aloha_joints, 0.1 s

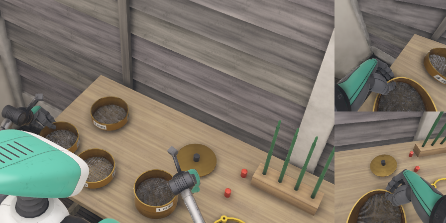R joints 53 58 -60 116 -136 62 -79, 513 -138 76, 5 57 -82, 85 -46 -27, 4, tips 15 36 124, 21 54 124, 4 56 124, -12 52 121, -27 53 109. L joints 0 34 18 107 34 -68 61, 501 414 35, 32 -48 -82, -61 -77 21, 14, tips 15 -33 125, 21 -62 125, 4 -62 125, -12 -61 122, -27 -62 109. Torso joints 239. Camera -303 -571 1457, 58 34 -74, 53 -85 2
[0.008, 0.586, 0.307, 1.870, 0.594, -1.194, 1.072, 0.14, 0.015, -0.033, 0.125, 0.021, -0.062, 0.125, 0.004, -0.062, 0.125, -0.012, -0.061, 0.122, -0.027, -0.062, 0.109, 0.919, 1.007, -1.051, 2.030, -2.372, 1.085, -1.386, 0.04, 0.015, 0.036, 0.124, 0.021, 0.054, 0.124, 0.004, 0.056, 0.124, -0.012, 0.052, 0.121, -0.027, 0.053, 0.109, 0.239]

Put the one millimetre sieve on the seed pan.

[0.006, 0.584, 0.307, 1.870, 0.591, -1.191, 1.073, 0.06, 0.015, -0.038, 0.125, 0.021, -0.058, 0.125, 0.004, -0.058, 0.125, -0.012, -0.056, 0.122, -0.027, -0.056, 0.109, 0.942, 1.056, -1.022, 2.045, -2.301, 1.091, -1.425, 0.28, 0.015, 0.021, 0.124, 0.021, 0.069, 0.125, 0.004, 0.069, 0.125, -0.012, 0.068, 0.121, -0.027, 0.069, 0.109, 0.239]
